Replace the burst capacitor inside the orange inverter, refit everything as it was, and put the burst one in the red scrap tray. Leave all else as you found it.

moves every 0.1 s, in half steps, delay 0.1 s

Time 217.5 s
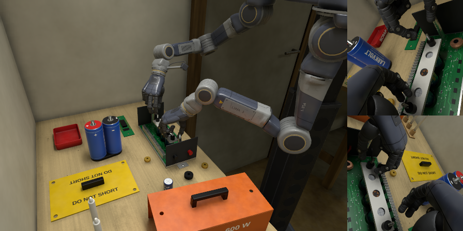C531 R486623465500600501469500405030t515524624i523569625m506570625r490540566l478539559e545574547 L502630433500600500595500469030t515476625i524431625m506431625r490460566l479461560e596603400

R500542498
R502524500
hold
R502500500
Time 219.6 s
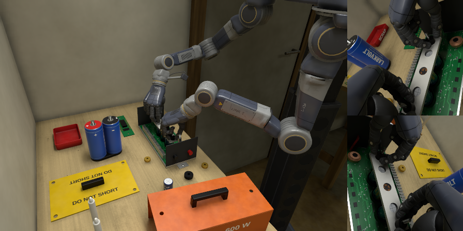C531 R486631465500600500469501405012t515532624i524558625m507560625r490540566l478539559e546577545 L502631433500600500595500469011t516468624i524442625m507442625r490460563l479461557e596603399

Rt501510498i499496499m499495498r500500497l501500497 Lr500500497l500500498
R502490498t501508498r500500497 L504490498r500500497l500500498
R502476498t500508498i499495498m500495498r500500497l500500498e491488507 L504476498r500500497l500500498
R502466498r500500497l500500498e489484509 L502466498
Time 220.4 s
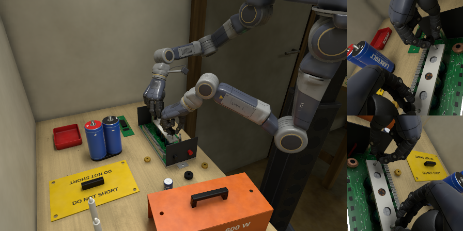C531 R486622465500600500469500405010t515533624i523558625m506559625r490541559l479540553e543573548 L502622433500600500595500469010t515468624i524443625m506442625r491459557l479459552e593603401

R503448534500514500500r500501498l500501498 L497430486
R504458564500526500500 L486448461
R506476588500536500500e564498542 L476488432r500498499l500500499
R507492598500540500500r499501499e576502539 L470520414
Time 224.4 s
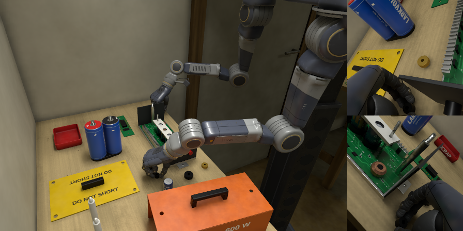C531 R487646502500600501425500433015t515531624i524561625m506562626r490543556l478542551e581601520 L489647399500600500595500469014t515470624i524442625m506441625r490457556l478458551e588603401

Rt500488500i500513500m500512500r500498503 Lt500515500i500482500m500485500r500502504l500501504
Rr500497504l501498505 Lt500521499i499476499m500484500l501503504
Rr500498506l501499503 Lt500520499i499480498r500502506l501501504
Rr500500504l501497504 Lt500507500i499488499m501493500r500500504
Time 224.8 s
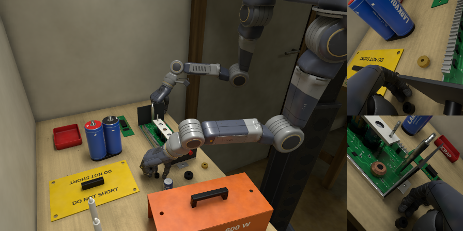C531 R487646502500600501425500433037t514521625i524573625m506573626r490540560l478540554e581601520 L489647399500600500595500469049t515487624i524421625m506426625r490459559l478461554e588603401

Rr500500502l501498503 Lt500496500i500501500m501495500r500500504l500500502
Rr500500502 Li500506501r500500502l500500502
Rr500500502l500500502 Lt500495500r500500502
Rr500500502 Li500504501r500500502l500500502
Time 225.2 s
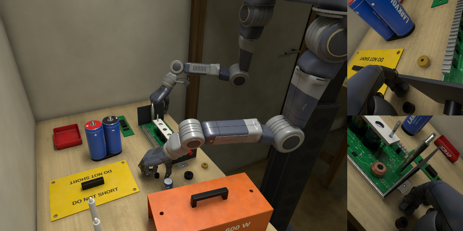C531 R487646502500600501425500433040t514519624i524574625m506574626r490540564l479538558e581601520 L489647399500600500595500469052t515487624i523419625m506420625r490459564l478460557e588603401

Rr500500502
Rl500501501 Lr500501501
R502494500 L502494500m500501500l501500501
R502478500 L502474500i501500500m500502500
R502458498 L500448498
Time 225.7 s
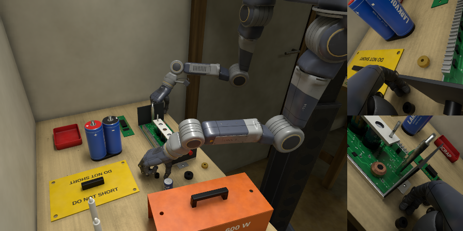C531 R487646502500600501425500433040t514519624i524574625m506574626r490540566l478539559e581601520 L489646399500600500595500469050t515485624i523422626m507420625r490460566l478460559e588603401

R502440498 L500424498e481496510
R502430496 L502408502
R495422486500502500500 L505400512500496500500
R487418473500504500500 L505406528500486500500
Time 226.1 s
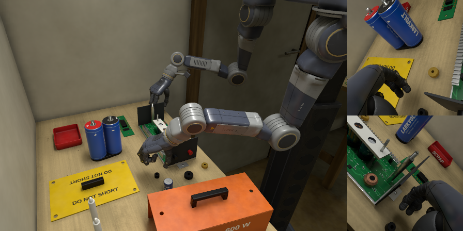C531 R487634502500600501425500433040t514519624i524574625m506574626r490540566l478539559e579600523 L489631399500600500595500469049t515485624i524422626m506421625r490460566l479460559e585602402

R482422459500506500500 L508436562500472500500
R478426452498508500500 L510468589500460500500
R477428448498508500500 L513494603500454498500
R475428448500508500500 L514510607500452500500
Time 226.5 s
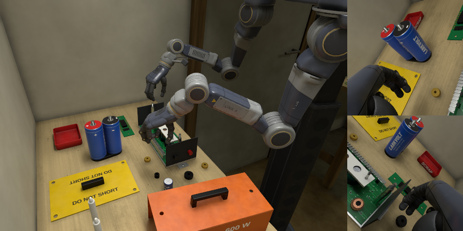C531 R483617494500600501423501437040t514519624i524574625m506574626r490540566l478539559e569596530 L490617412500600500599500488049t515485624i524421626m506422625r490460566l479460559e584602404

R475428446500508500500 L514516605500452500500
R475430446500508500500e421460515 L512518605502452500500
R477430448500508502500e423458509 L511518603502452500500
R478434452498508502500 L512526591500458500500
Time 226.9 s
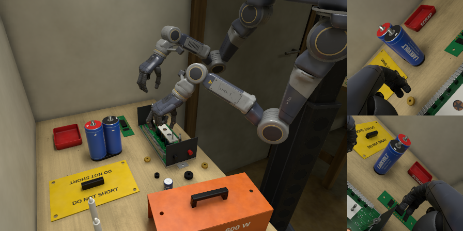C531 R476600481500600501419501442040t514519624i524574625m506574626r490540566l478539559e548586535 L493620438500600500596500529049t515485624i524421626m507422625r490460566l479460559e581600413

R482444457498506500500 L509544557500472502500
R487456467500504500500 L504556524502488502500
R494468476 L503550506502496500500
R497482484500502500500 L504534498
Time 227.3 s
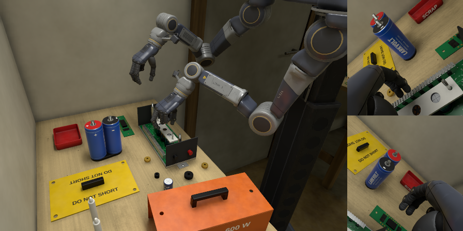C531 R472589473500600500416500445040t514519624i524574625m506574626r490540566l478539559e539581533 L494629449500600500589501545049t515485624i524421626m507422625r490460566l479460559e580599416

R499492494 L504516498
hold
hold
hold
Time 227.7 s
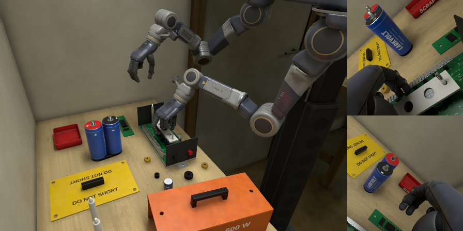C531 R472587472500600500416501446040t514519624i524574625m506574626r490540566l478539559e537579533 L494634449500600500589500545049t515485624i524421626m507422625r490460566l479460559e581599415

hold
hold
R504500496 L502498498
L502498498
hold
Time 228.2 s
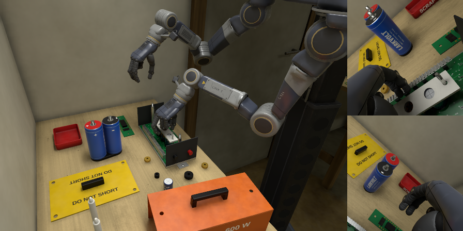C531 R472587471500600500416500446040t514519624i524574625m506574626r490540566l478539559e537579533 L494633449500600500589500545049t515485624i524421626m507422625r490460566l479460559e581599415

R502498498 L502498498
hold
Lt500499500i500502500m500501500
Lt500495500i500506500m500505500
hold
Lt500496500i499506500m500505500
Lt500496500i500506500m500505500
